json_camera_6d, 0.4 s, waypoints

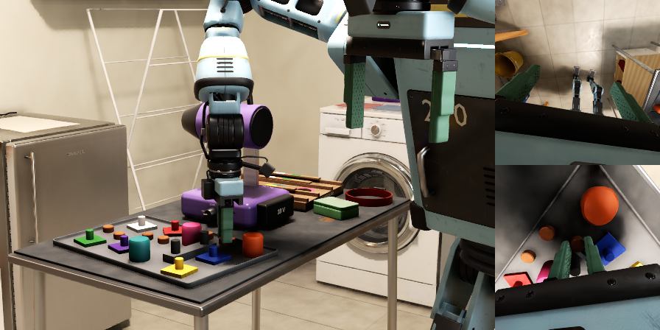R -45 139 1545, -1 98 20, 26 19 -95, 22. L 161 -45 847, -1 98 20, -61 -16 78, 110. Base. Camera 483, 0 -98 -20
{"right": {"position": [-0.045, 0.139, 1.545], "rotation": [0.965, -0.046, 0.257, 0.261, 0.194, -0.946], "gripper": 0.022}, "left": {"position": [0.161, -0.045, 0.847], "rotation": [-0.792, 0.114, -0.600, -0.611, -0.160, 0.776], "gripper": 0.110}, "base": [0.000, 0.000, 0.000]}

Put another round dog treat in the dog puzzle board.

{"right": {"position": [-0.005, 0.089, 1.546], "rotation": [0.911, -0.122, 0.394, 0.405, 0.086, -0.910], "gripper": 0.015}, "left": {"position": [0.161, -0.045, 0.847], "rotation": [-0.792, 0.114, -0.600, -0.611, -0.161, 0.775], "gripper": 0.110}, "base": [0.000, 0.000, 0.000]}
